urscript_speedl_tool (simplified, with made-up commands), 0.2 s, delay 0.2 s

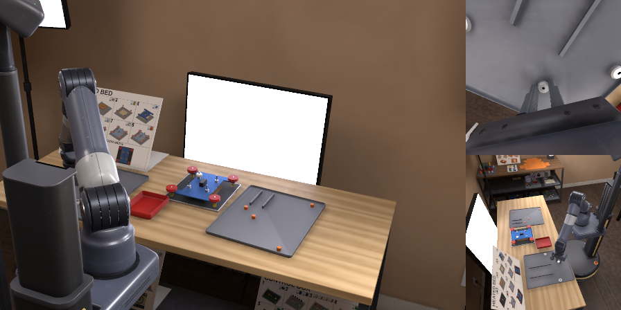R -513 957 1674, 0 100 0, 91 0 42, 23. Base. Camera 976, 1 42 91, 100 -3 0

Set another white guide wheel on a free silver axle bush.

speedl(in_tool([0.000, 0.001, -0.081, 0.00, 0.00, 0.00]), a=5)
rq_move(255)
set_base([0.000, 0.000, 0.00])
